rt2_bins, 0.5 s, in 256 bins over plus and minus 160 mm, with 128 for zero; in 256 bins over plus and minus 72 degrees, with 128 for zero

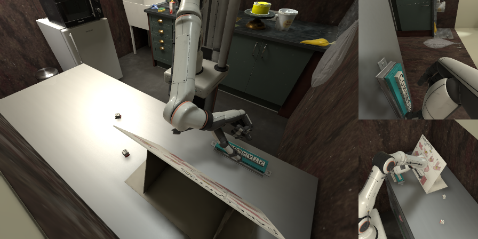R 438 480 73, -3 77 -63, -100 -2 3, 53, tips 21 16 177, 21 117 178, 9 63 99, -14 57 89, -31 56 80. Base. Camera 869 496 585, -57 -40 -72, -58 81 1

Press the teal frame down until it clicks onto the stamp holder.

0 102 98 200 128 128 128 154 128 128 128 128 128 128 128 127 130 128 128 130 129 128 130 128 128 128
